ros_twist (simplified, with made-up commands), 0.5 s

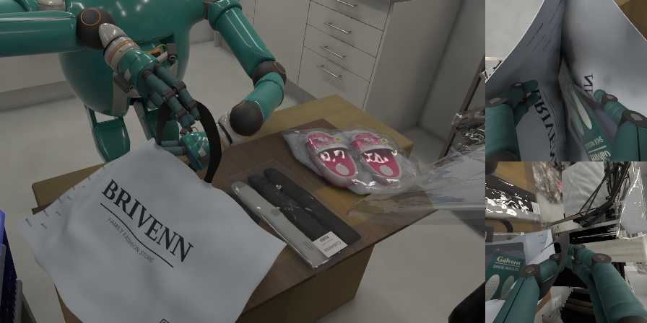R 654 -116 263, 84 34 -42, 47 -9 88, 0, tips 0 0 144, 12 1 146, -12 -1 146. L 570 -162 80, -7 -91 -41, 4 41 -91, 85, tips 0 52 146, 12 -50 147, -12 -50 146. Camera 1187 -364 618, -66 45 -60, 53 85 6

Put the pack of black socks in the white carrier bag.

right_twist: {linear: {x: 0.000, y: 0.000, z: 0.000}, angular: {x: 0.00, y: 0.00, z: 0.00}}
right_gripper: {position: 0.000}
right_thumb: {thumb_x: 0.000, thumb_y: 0.000, thumb_z: 0.000}
right_index: {index_x: 0.000, index_y: 0.000, index_z: 0.000}
right_middle: {middle_x: 0.000, middle_y: 0.000, middle_z: 0.000}
left_twist: {linear: {x: 0.014, y: 0.166, z: 0.034}, angular: {x: 0.11, y: -0.01, z: 0.17}}
left_gripper: {position: 0.085}
left_thumb: {thumb_x: 0.000, thumb_y: 0.000, thumb_z: 0.000}
left_index: {index_x: 0.000, index_y: 0.000, index_z: 0.000}
left_middle: {middle_x: 0.000, middle_y: 0.000, middle_z: 0.000}
